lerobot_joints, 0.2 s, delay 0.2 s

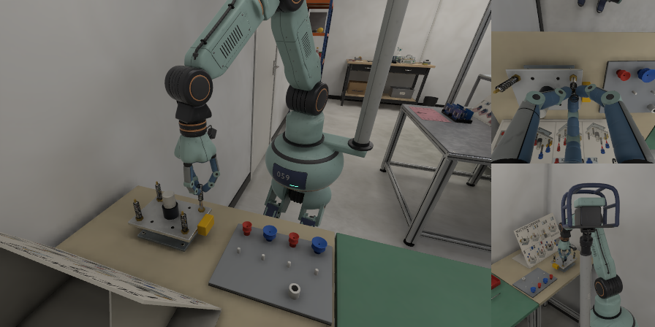R joints 9 24 99 2 50 -85, 482 -77 125, -1 1 -100, 26 96 1, 8, tips 0 -11 146, 12 7 146, -9 5 146. Torso joints 278. Base. Camera 839 289 469, -74 -47 -48, -55 84 2
{"j1.pos": 9.1, "j2.pos": 23.8, "j3.pos": 99.3, "j4.pos": 2.1, "j5.pos": 49.7, "j6.pos": -85.2, "grip.pos": 5, "thumb_x.pos": 0.0, "thumb_y.pos": -11.1, "thumb_z.pos": 145.6, "index_x.pos": 12.1, "index_y.pos": 6.6, "index_z.pos": 146.0, "middle_x.pos": -9.3, "middle_y.pos": 5.4, "middle_z.pos": 145.7, "t1.pos": 277.8, "forward.pos": 0.0, "left.pos": 0.0, "turn_left.pos": 0.0}

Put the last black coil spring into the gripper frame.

{"j1.pos": 9.1, "j2.pos": 26.1, "j3.pos": 100.4, "j4.pos": 2.2, "j5.pos": 46.2, "j6.pos": -85.3, "grip.pos": 0, "thumb_x.pos": 0.0, "thumb_y.pos": -3.0, "thumb_z.pos": 141.4, "index_x.pos": -1.0, "index_y.pos": -1.3, "index_z.pos": 138.0, "middle_x.pos": 2.4, "middle_y.pos": 0.0, "middle_z.pos": 138.8, "t1.pos": 277.9, "forward.pos": 0.0, "left.pos": 0.2, "turn_left.pos": 0.0}
